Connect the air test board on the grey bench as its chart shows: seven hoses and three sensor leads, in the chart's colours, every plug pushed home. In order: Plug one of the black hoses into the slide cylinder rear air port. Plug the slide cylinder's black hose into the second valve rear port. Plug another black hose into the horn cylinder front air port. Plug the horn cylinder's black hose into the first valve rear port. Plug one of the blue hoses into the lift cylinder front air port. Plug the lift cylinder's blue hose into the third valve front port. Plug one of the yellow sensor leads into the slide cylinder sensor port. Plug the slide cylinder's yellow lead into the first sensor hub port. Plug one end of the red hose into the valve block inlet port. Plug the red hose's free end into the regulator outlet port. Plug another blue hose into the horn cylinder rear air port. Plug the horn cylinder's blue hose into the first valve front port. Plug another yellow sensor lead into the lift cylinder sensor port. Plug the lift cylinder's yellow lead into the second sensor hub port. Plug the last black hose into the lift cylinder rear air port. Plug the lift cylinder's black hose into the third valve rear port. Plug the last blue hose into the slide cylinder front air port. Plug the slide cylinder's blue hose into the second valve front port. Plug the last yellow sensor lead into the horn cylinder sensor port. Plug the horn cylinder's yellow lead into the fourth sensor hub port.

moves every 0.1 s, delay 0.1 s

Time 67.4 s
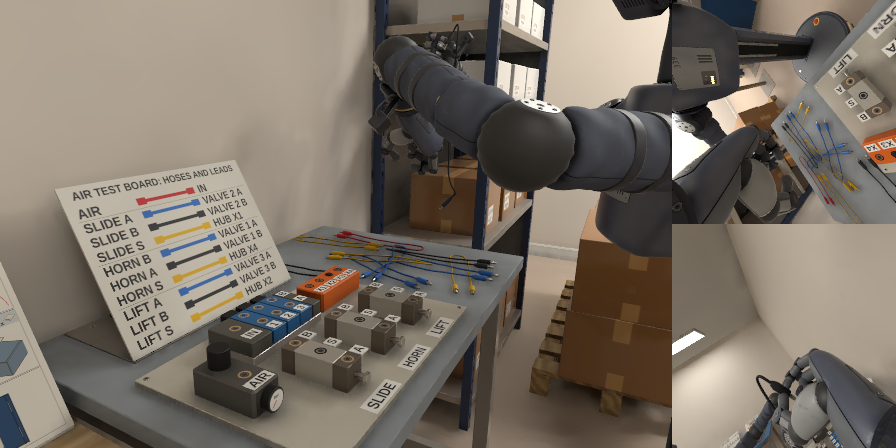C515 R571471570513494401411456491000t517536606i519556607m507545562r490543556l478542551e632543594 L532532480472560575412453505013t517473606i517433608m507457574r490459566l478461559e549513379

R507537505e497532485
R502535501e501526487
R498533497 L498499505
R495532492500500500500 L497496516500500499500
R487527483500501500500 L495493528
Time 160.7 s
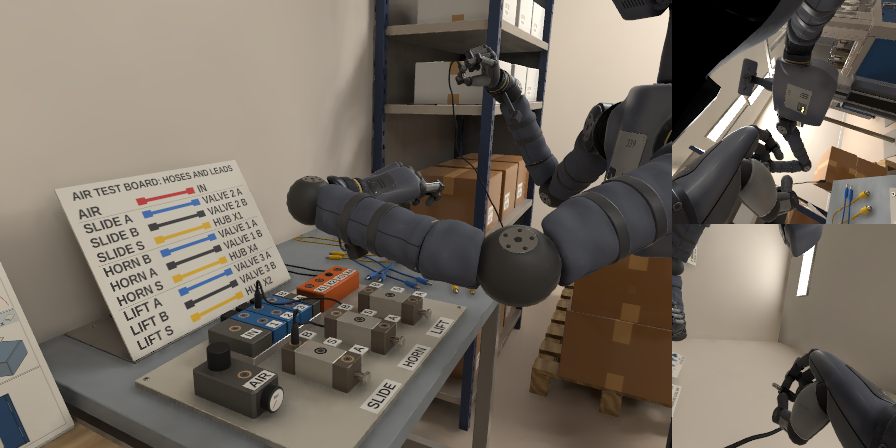C515 R572488553404505474517436425000t518536606i519556607m507545562r490543556l478542551e654566584 L538549458553552567424565510013t518473606i517433607m507457574r490459566l479461559e553548385

R494524481500493500500e497516487
R491521474500488500500
R488518469500484500500 L500500502
R487517467500482499500 L501500514
R487517466500482500500e476505495 L503500528500499500500e496499516
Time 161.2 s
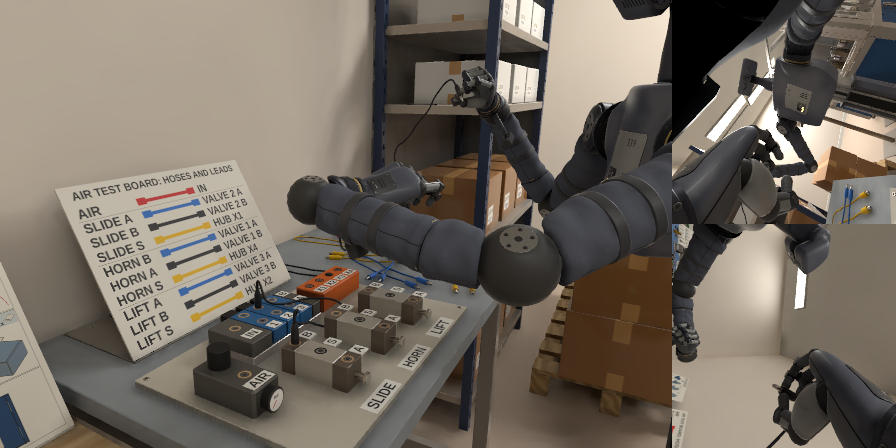C515 R568500541409505458529436429000t517536606i519556607m507545562r490543556l478542551e650574578 L538549459553552567424565510013t518473606i517433607m507457574r490459566l479461559e553548385

R487518468500482500500 L506500540e494499523
R488520469500482500500 L506500545500499500500e495500528
R488521469501482500500 L505500540500498500500e496500526
R487523470501482500500 L504500530e497499520
R487526471500482500500 L502499516
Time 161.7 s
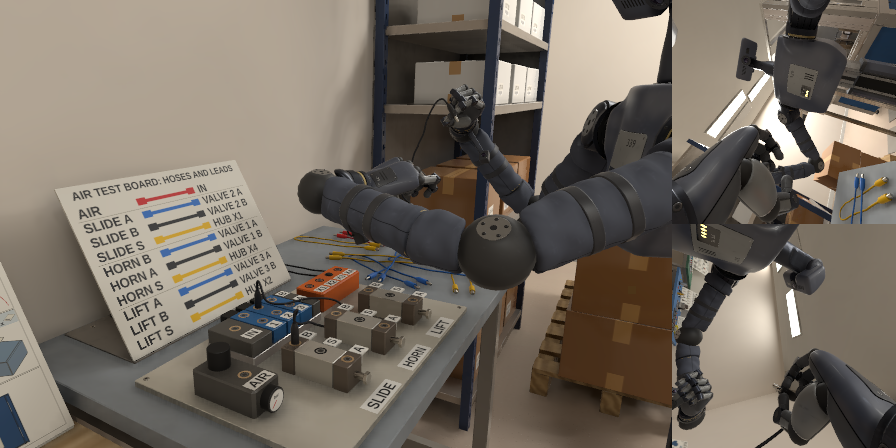C515 R562511522429505429552436443000t517536606i519556607m507545562r490543556l478542551e635578573 L541549479552552568424565508013t518473606i517433607m507457574r490459566l479461559e550548398

R487528471500483499500
R487530473501483499500
R488533474501482500500
R488535475500482500500
R487535476500483500500
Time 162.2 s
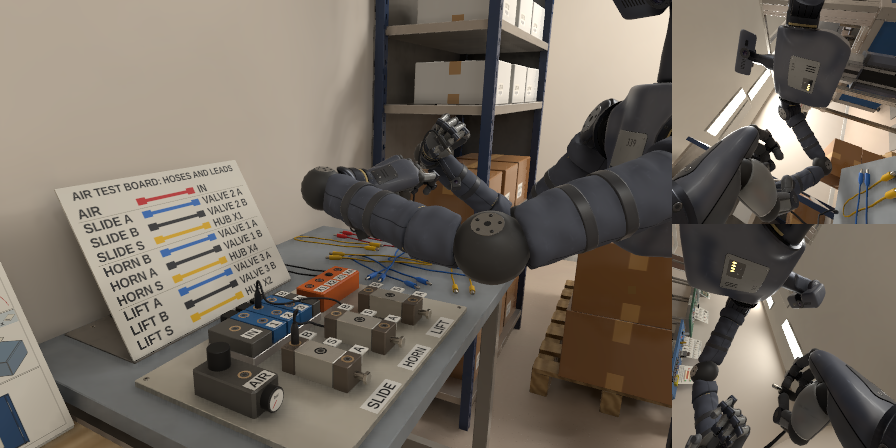C515 R556527505457505410568436464000t517536606i519556607m507545562r490543556l478542551e621582561 L541549483551552568424565508013t518473606i517433607m507457574r490459566l479461559e550548401

R487536476501483500500e475499481 L500500500
R488536477501483500500e474497481
R489531480501485500500e476496481
R492523484501488500500e481495484
R496512491501494500500
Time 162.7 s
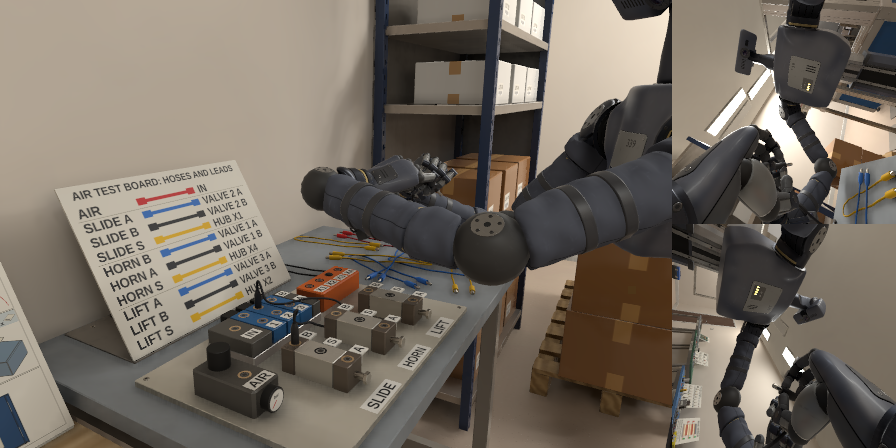C515 R550547492489505401576436488000t517536606i519556607m507545562r490543556l478542551e607582549 L541549483551552568424565508013t518473606i517433607m507457574r490459566l479461559e550548401

L501500500
hold
R500500501
hold
hold
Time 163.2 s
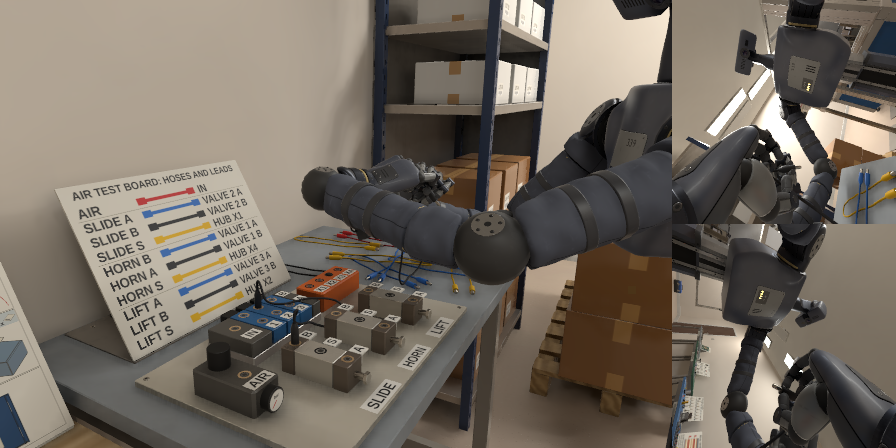C515 R549550490494505400576436492000t517536606i519556607m507545562r490543556l478542551e604581547 L541549483551552568424565508013t518473606i517433607m507457574r490459566l479461559e550548401

hold
hold
hold
Rt503518491i504481485
hold
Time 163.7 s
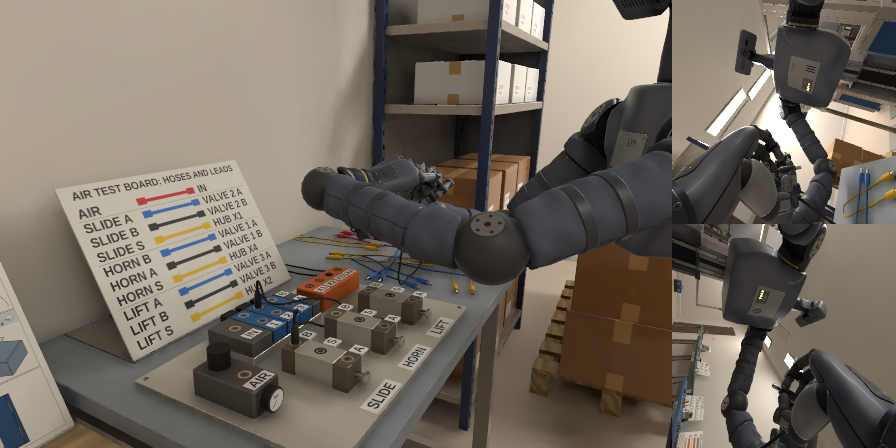C515 R549550490494506400576436492000t517536606i519556607m507545562r490543556l478542551e604581547 L541549483551552568424565508013t518473606i517433607m507457574r490459566l479461559e550548401

hold
hold
hold
L508499507501500502500
L515498514502499504500
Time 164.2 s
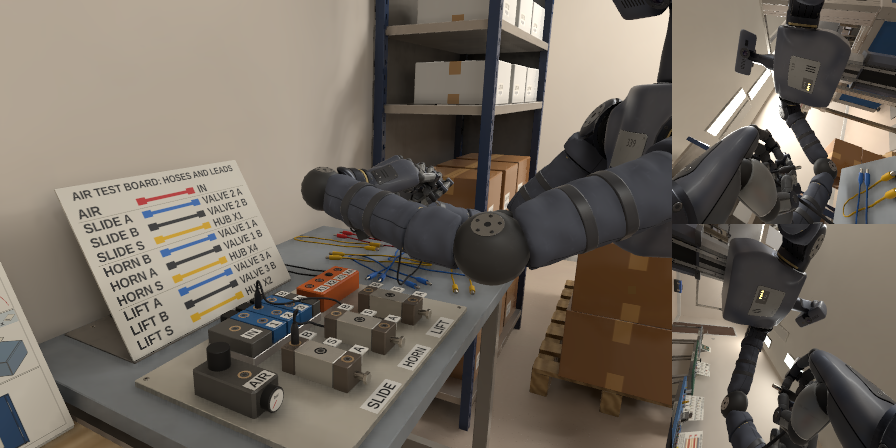C515 R549550490494506400576436492000t518536606i519556607m507545562r490543556l478542551e604581547 L541549483551552568424565508013t518473606i517433607m507457574r490459566l479461559e550548401

L516498518501499504500
L513498520501499503500
L508499520
L504499516
L501500509
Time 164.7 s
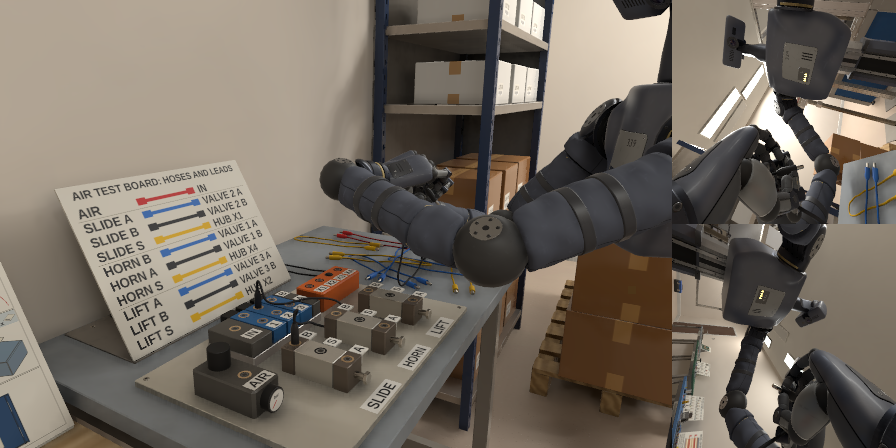C515 R549550490494506400576436492000t517536606i519556607m507545562r490543556l478542551e604581547 L548548493547553570420560508013t518473606i517433607m507457574r490459566l479461559e551550404

hold
hold
hold
Lm499499500
hold
